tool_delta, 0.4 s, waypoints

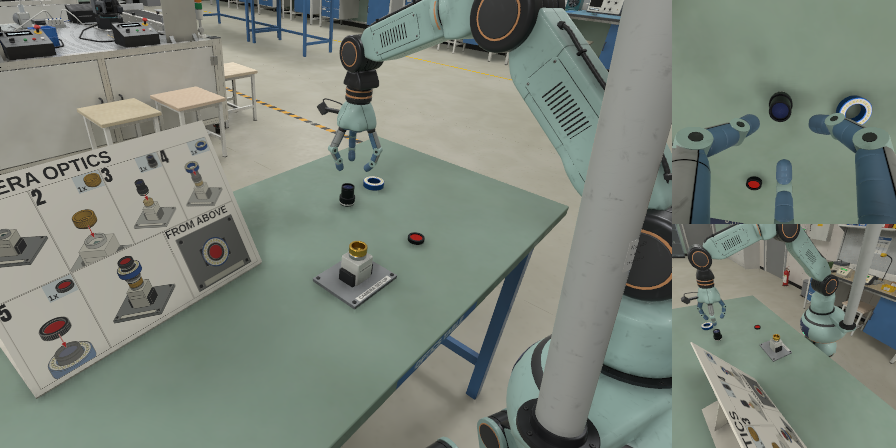R 63 433 951, -1 100 0, 84 1 54, 57, tips 0 -36 147, 32 19 146, -32 19 147. Base. Camera 551, 3 54 84, 100 -5 0

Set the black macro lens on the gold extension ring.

R502497535500499466501t500500500i501500500m499501500 B500500500
